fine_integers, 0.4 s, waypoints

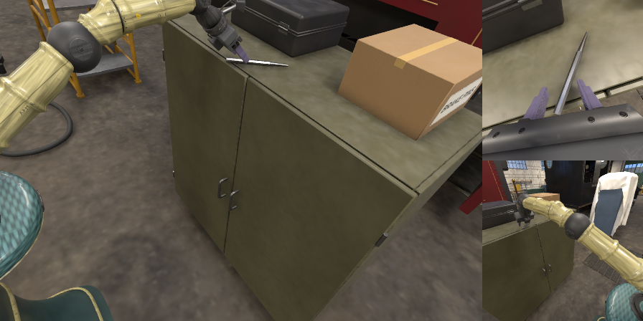R 846 80 1190, 67 -8 -74, -12 -99 -1, 56. Camera 273 -586 1577, 50 52 -69, 78 -62 11
84649,8013,118961,28859,-1809,11222,5568

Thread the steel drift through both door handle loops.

84790,7739,117223,28891,-1727,11215,5568
